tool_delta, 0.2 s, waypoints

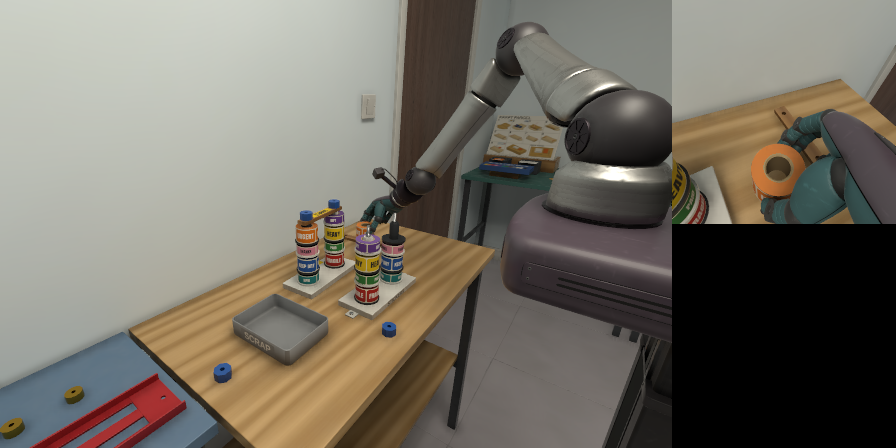R 93 381 980, -49 87 -6, -11 0 99, 49, tips 14 15 124, 24 79 125, 6 79 125, -10 40 58, -21 40 53. Base. Camera 1283, 0 35 94, 100 0 0

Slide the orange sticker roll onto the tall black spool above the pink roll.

R519469453501500498486t501515498i499492499m500492498r500500500l500501499 B500500500
